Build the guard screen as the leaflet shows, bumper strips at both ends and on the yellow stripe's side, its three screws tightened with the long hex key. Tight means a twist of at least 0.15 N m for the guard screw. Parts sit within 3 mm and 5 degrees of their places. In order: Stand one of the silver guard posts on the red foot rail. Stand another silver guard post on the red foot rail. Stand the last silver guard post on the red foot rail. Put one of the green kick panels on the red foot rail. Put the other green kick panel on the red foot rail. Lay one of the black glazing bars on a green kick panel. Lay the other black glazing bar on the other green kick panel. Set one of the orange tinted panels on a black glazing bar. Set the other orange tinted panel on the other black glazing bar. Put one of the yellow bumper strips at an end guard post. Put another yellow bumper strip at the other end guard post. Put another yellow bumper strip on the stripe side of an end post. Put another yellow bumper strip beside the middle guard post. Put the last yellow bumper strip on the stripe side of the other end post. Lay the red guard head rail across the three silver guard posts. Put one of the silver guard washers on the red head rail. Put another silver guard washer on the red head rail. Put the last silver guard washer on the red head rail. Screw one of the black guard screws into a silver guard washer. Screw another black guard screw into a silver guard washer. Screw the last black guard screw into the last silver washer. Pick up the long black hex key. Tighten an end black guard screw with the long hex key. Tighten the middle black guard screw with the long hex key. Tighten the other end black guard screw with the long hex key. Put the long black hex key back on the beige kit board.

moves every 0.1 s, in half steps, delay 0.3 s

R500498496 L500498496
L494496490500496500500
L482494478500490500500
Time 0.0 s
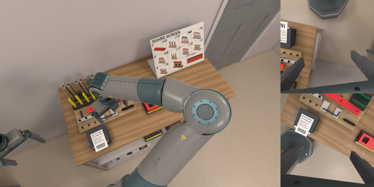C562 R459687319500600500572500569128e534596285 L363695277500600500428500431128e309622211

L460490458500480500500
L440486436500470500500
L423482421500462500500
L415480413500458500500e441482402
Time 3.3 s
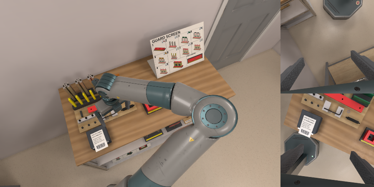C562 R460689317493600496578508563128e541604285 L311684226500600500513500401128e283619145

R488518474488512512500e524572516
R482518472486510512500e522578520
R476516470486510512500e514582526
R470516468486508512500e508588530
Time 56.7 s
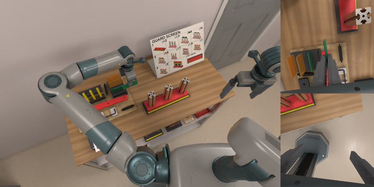C562 R604679336500600500600500499128e686630332 L476720379499600500540501409005e410635325

L630470471e586466563
L628474471e590470561
L618482473e588478555
L584504479e566494544
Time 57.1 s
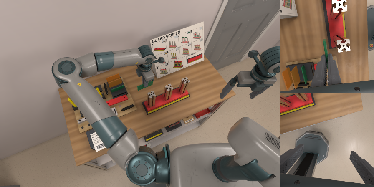C562 R604679336500600500600500499128e686630332 L499715375499600500540501409005e423629336

L546522488
L516524494
hold
L498502498
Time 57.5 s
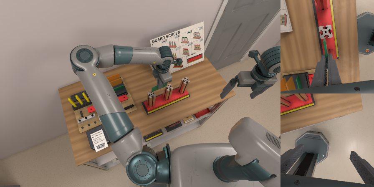C562 R604679336500600500600500499128e686630332 L518713371499600500540500409005e439624346

hold
hold
hold
hold
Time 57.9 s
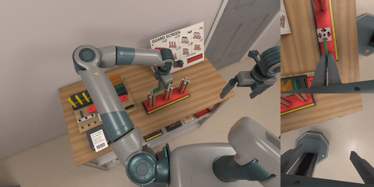C562 R604679336500600500600500499128e686630332 L519716370500600500540500409005e440626348

L500504498
L500508498
L500512498
L500510498
L500510498
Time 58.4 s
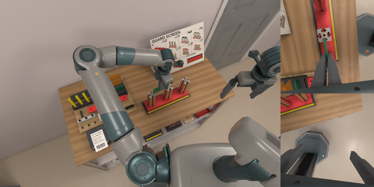C562 R604679336500600500600500499128e686630332 L519716370500600500540500408005e440626348

L500508498
hold
hold
hold
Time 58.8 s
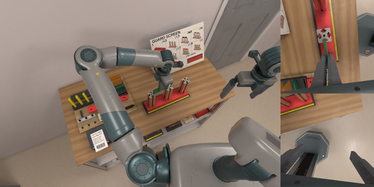C562 R604679336500600500600500499128e686630332 L519719370500600500540500409005e441627349

L500514498
L500530498
L500558498
L498578498e506546516
L498594496e508552518
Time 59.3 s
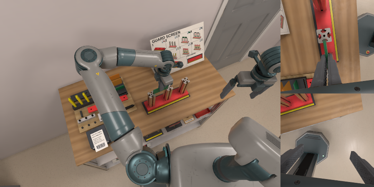C562 R604679336500600500600500499128e686630332 L520720371500600500540500408005e441628349

L500598498
L500596498
L500592498
L498574496
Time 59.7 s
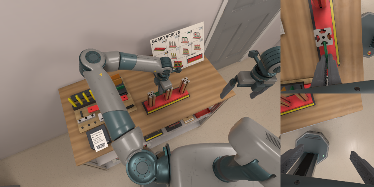C562 R604679336500600500600500499128e686630332 L519733370500600500540500409005e442635352

L498552496
L500530498
L500518498
hold
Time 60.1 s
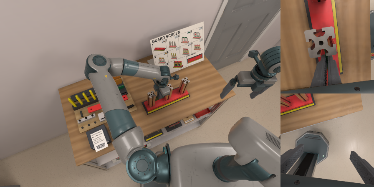C562 R604679336500600500600500499128e686630332 L520750370500600500540500408005e444646355

hold
hold
L500500498500500500519
hold
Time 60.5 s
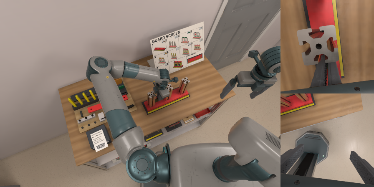C562 R604679336500600500600500499128e686630332 L520754370500600500540500408005e444650355

hold
hold
L498496498
L498482498
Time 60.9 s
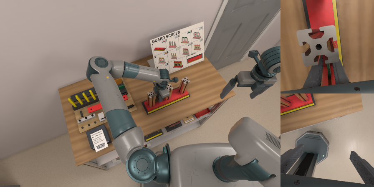C562 R604679336500600500600500499128e686630332 L520754371500600500540500408024e445650355

L498464498e496474496
L500432498e494452492
L500404498e488436486
L500382498e490428482
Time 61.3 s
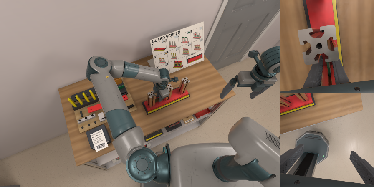C562 R604679336500600500600500499128e686630332 L519753371500600500540500408024e444649355

L496376498e488428478
L482380502e476434470
L460394510e460448462
L428438520e442478456
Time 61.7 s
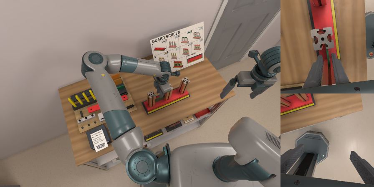C562 R604679336500600500600500499128e686630332 L519736371500600500540500408024e443639353

L402486529e430508454
L388522533e426530454
L384538535e430538456
L386544535e438538458
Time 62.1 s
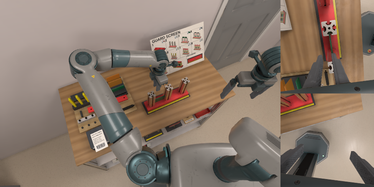C562 R604679336500600500600500499128e686630332 L511720373500600500540500408024e436629346

L386544535e446536460
L388544533e450536460
L388542533e454538462
L386544535e460532464
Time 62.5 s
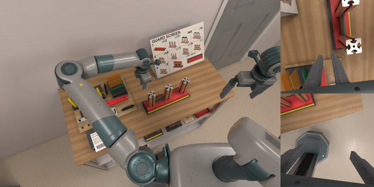C562 R603679336500600500600500499128e686630332 L491726380501600500540499408024e422634338

L386544535
L386544535
L390544533
L402556529
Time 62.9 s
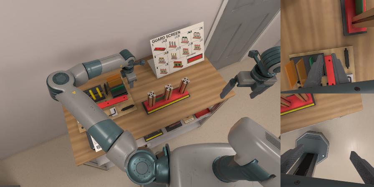C562 R604679336500600500600500499128e686630332 L470735387501600500540499408024e413641330

L418564525
L448564516
L474550508e506522510
L494528500e506506508
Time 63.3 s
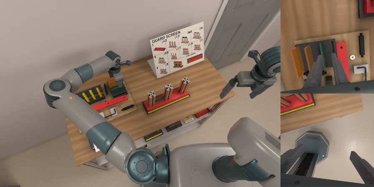C562 R603679336500600500600500499128e686630332 L451744393501600499540499408024e408647325

Le506502508
hold
L502498498
hold
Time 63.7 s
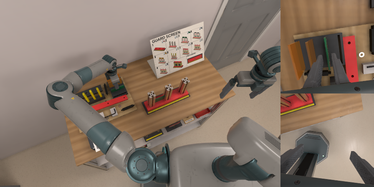C562 R603679336500600500600500499128e686630332 L446753395500600500540500408024e408651326

hold
hold
hold
L504498500
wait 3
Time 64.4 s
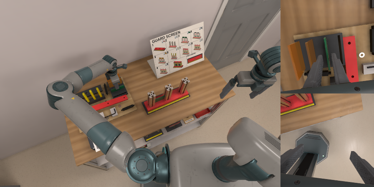C562 R603679336500600500600500499128e686630332 L446753395500600500540500408024e408651326

hold
L504508496
L508520496
L508532496
L504536498
